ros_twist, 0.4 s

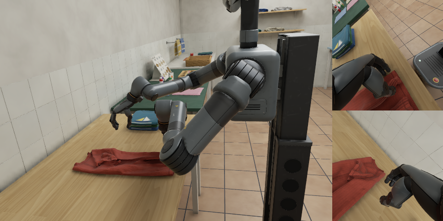R 620 -51 138, 3 1 -100, 95 30 4, 39, tips 17 19 124, 26 75 125, 6 75 124, -15 75 121. L 370 -6 41, -4 34 -94, -10 94 34, 44, tips 17 -17 123, 26 -77 124, 6 -77 125, -15 -77 121. Base. Camera 132 970 586, 23 -92 -33, -97 -22 -7

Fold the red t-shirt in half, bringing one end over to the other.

right_twist: {linear: {x: -0.046, y: -0.038, z: -0.002}, angular: {x: 0.00, y: 0.02, z: 0.10}}
right_gripper: {position: 0.040}
right_thumb: {thumb_x: 0.000, thumb_y: 0.000, thumb_z: 0.000}
right_index: {index_x: 0.000, index_y: 0.000, index_z: 0.000}
right_middle: {middle_x: 0.000, middle_y: 0.000, middle_z: 0.000}
right_ring: {ring_x: 0.000, ring_y: 0.000, ring_z: 0.000}
left_twist: {linear: {x: -0.001, y: 0.043, z: -0.007}, angular: {x: 0.00, y: 0.00, z: 0.00}}
left_gripper: {position: 0.044}
left_thumb: {thumb_x: 0.000, thumb_y: 0.000, thumb_z: 0.000}
left_index: {index_x: 0.000, index_y: 0.000, index_z: 0.000}
left_middle: {middle_x: 0.000, middle_y: 0.000, middle_z: 0.000}
left_ring: {ring_x: 0.000, ring_y: 0.000, ring_z: 0.000}
cmd_vel: {linear: {x: 0.000, y: 0.000}, angular: {z: 0.000}}
